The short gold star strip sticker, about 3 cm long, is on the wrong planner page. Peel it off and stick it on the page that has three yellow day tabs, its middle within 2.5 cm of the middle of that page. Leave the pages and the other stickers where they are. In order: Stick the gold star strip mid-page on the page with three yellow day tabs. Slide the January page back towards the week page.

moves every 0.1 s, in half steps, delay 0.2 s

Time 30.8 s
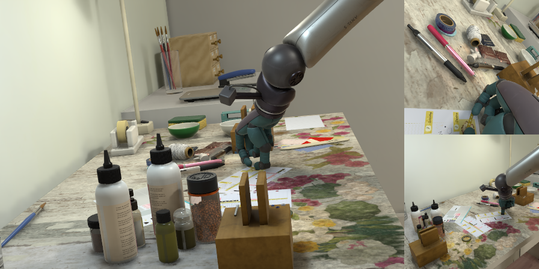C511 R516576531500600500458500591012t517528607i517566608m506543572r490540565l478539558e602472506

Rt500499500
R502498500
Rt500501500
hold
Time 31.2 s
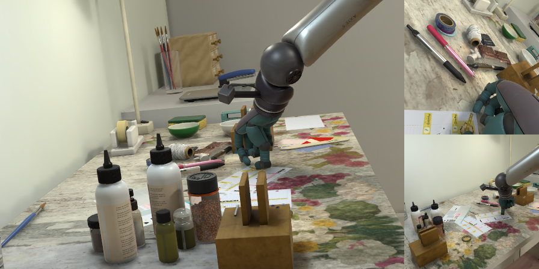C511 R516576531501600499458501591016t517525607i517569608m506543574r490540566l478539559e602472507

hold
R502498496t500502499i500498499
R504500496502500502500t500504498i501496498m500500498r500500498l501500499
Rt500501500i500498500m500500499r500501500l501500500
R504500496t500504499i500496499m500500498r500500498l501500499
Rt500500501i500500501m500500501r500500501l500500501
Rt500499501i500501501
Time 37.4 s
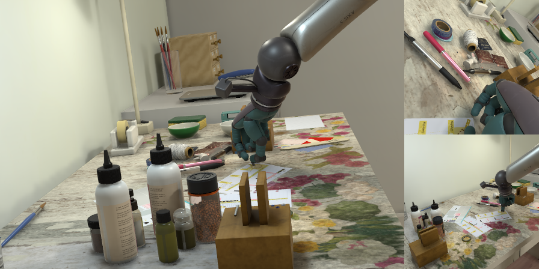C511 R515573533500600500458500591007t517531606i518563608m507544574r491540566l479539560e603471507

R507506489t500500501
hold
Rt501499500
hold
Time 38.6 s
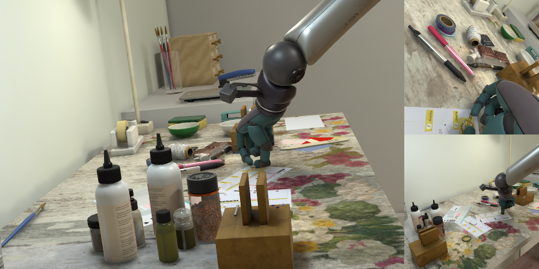C511 R517575530500600500458500591007t518531606i518563608m507544574r491540566l479539560e602470506

R507504485
hold
hold
hold
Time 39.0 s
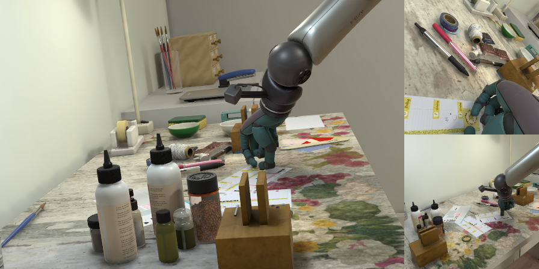C511 R518575526500600500458500591007t518531606i518563608m507544574r491540566l479539560e602468505

hold
R499498508t500496500i499505500
R493498519
R490498525
R490500523
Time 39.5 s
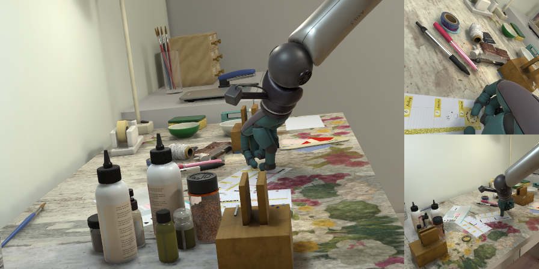C511 R518576526500600500458500591009t518530606i518564608m507544574r491540566l479539560e602468505

R493500517
R497502508
R500502502
R502502500
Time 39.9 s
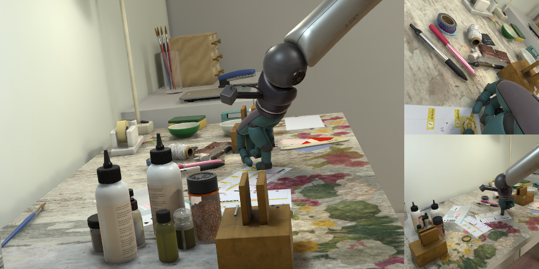C511 R517576530500600500458500591014t518527606i517567608m507544574r491540566l479539560e602471506

R502502498
hold
Ri500500501
Rt499499500
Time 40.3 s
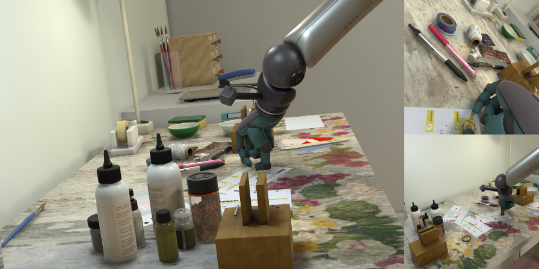C511 R516576530500600500458500591014t518527606i517567607m507544574r491540566l479539560e602471506

hold
hold
Rt500501500i500499500
R502502498t500504499i500497499m500500498r500500498l500501498
Rt501505499i501496499m500500497r500500497l500500497
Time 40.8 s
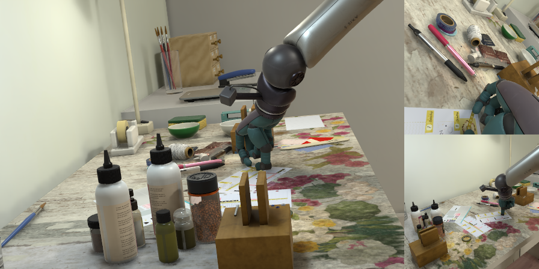C511 R516576530500600500458500591014t517526606i517567607m507544574r491540566l479539560e602471506

Rm500500497l501500497
Rt501504499m500500497r500500497l501500497
Rt500503500i500498500m500500497r500500497
Ri500498500m500500497l500500498
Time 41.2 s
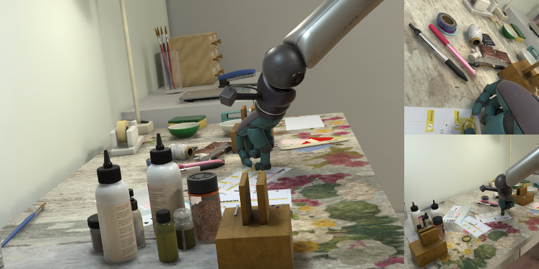C511 R516577530500600500458500591009t517530605i518564606m507544571r491540564l479539557e602471506

Rt500503499i500497499m500500497r499500497l500500498
Rt500504499i500497500m500500497l500500498
Rt501503500i500499501m500500497r500501497l500501498
Rt501502500r500501499l500501499
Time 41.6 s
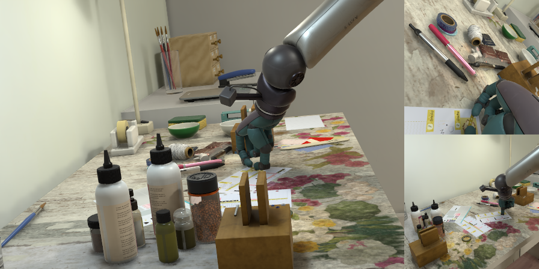C511 R516577530500600500458500591007t517531605i518562606m507544567r491540561l479539554e602471506

Rm500500501r500502500l500501501
Rt500501500m500500503r500501502l500500502
Rm500500504r500500503l500500503
Rm500500503l500500502
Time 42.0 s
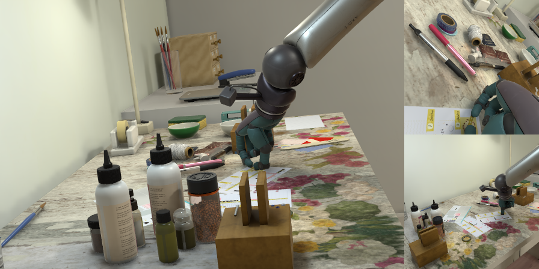C511 R516576530500600500458500591005t518532606i518561607m507544565r490541559l479540553e602471506

Ri500500501m500500503r500500502l500500502
R502498500t500500501i500501501m500500504r500500502
Rt500499500m500500502l500500502
R502496500m500500502r500500502
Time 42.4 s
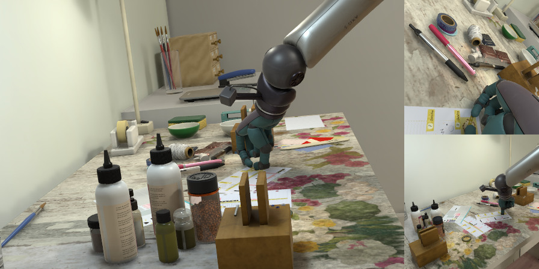C511 R516576530500600500458500591005t517532606i518561607m507544570r490541562l478540556e602471506

R502496502i499502501m500500502r500500502l500500502
Rm500500503r500500502
R502494500
R502494500r500499501l501499501
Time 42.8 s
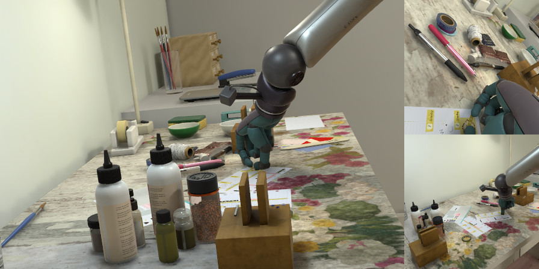C511 R516576530500600500458500591006t517531606i518562607m507544573r490541564l478540558e602471506

R502494500t500501500
R500494500i500499500
hold
hold
